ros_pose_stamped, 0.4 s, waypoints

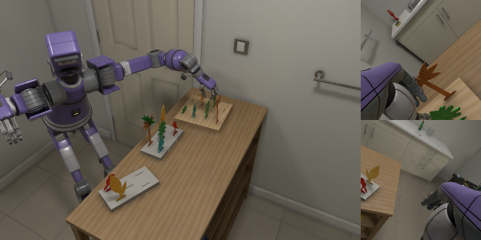R 377 -327 357, 0 0 -100, 100 0 0, 96, tips 15 -12 123, 21 106 124, 4 106 125, -13 107 122. L 463 584 171, -8 18 -98, -90 -44 0, 21, tips 15 -29 125, 21 -65 126, 4 -64 125, -12 -65 122. Base. Camera 1410 -376 1042, -62 50 -61, 63 78 0
right_pose: {position: {x: 0.3773, y: -0.3266, z: 0.3568}, orientation: {x: 0.707, y: 0.707, z: 0.000, w: 0.000}}
right_gripper: {position: 0.0960}
right_thumb: {thumb_x: 0.0149, thumb_y: -0.0120, thumb_z: 0.1231}
right_index: {index_x: 0.0211, index_y: 0.1056, index_z: 0.1242}
right_middle: {middle_x: 0.0039, middle_y: 0.1063, middle_z: 0.1253}
right_ring: {ring_x: -0.0125, ring_y: 0.1067, ring_z: 0.1216}
left_pose: {position: {x: 0.4631, y: 0.5836, z: 0.1710}, orientation: {x: -0.845, y: 0.526, z: 0.084, w: 0.054}}
left_gripper: {position: 0.0207}
left_thumb: {thumb_x: 0.0146, thumb_y: -0.0288, thumb_z: 0.1246}
left_index: {index_x: 0.0211, index_y: -0.0647, index_z: 0.1259}
left_middle: {middle_x: 0.0036, middle_y: -0.0644, middle_z: 0.1254}
left_ring: {ring_x: -0.0122, ring_y: -0.0651, ring_z: 0.1215}
base: {forward: 0.0000, left: 0.0000, turn_left: 0.000}

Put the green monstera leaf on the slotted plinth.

right_pose: {position: {x: 0.3774, y: -0.3266, z: 0.3568}, orientation: {x: 0.707, y: 0.707, z: 0.000, w: 0.000}}
left_pose: {position: {x: 0.4630, y: 0.5838, z: 0.1597}, orientation: {x: -0.845, y: 0.526, z: 0.085, w: 0.055}}
left_gripper: {position: 0.0189}
left_thumb: {thumb_x: 0.0146, thumb_y: -0.0309, thumb_z: 0.1246}
left_index: {index_x: 0.0211, index_y: -0.0627, index_z: 0.1259}
left_middle: {middle_x: 0.0036, middle_y: -0.0629, middle_z: 0.1254}
left_ring: {ring_x: -0.0122, ring_y: -0.0636, ring_z: 0.1216}
